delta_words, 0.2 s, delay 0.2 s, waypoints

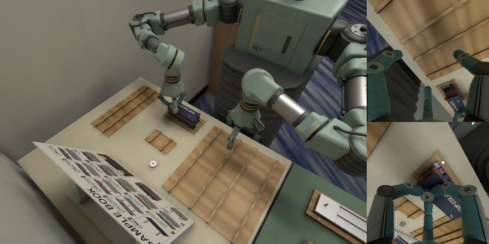R -37 648 617, -1 100 -1, 94 0 -33, 19, tips 0 -18 132, 15 8 131, -15 10 132. L 205 606 442, 0 100 0, -62 0 -79, 110, tips 0 63 147, 55 -31 147, -55 -32 147. Base. Camera 708, 1 77 64, 100 -1 0

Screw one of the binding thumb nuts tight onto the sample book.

R right 0 cw 52 close 15t500503498i496499498m504497498 L right 0 cw 1 open 1t500500500i500500500m500500500 B500501500
